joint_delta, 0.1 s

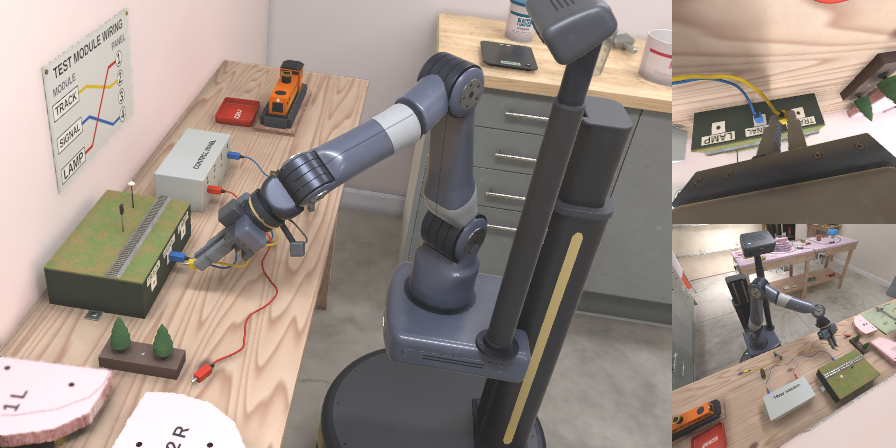R joints -49 23 78 -35 45 53, 499 369 74, 69 17 -71, -24 97 -1, 12. Torso joints 283. Base. Camera 225 1281 771, 6 -84 -54, -99 -13 10

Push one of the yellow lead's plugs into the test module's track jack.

R474553442446564610488 B500500500
